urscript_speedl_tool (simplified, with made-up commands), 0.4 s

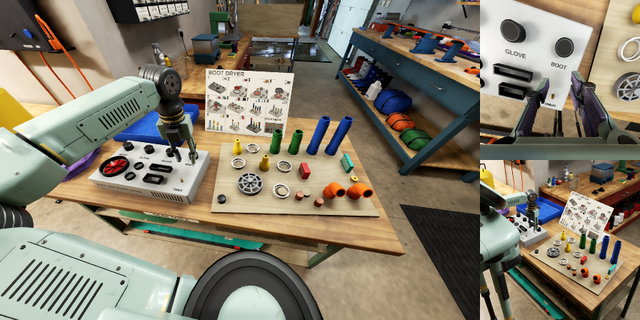R -187 388 392, -1 100 0, 100 1 8, 39. Base. Camera 517, 0 72 69, 100 0 0

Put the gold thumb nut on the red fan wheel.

speedl(in_tool([-0.026, 0.243, 0.013, -0.01, 0.01, -0.02]), a=5)
rq_move(172)
set_base([0.000, 0.000, 0.000])
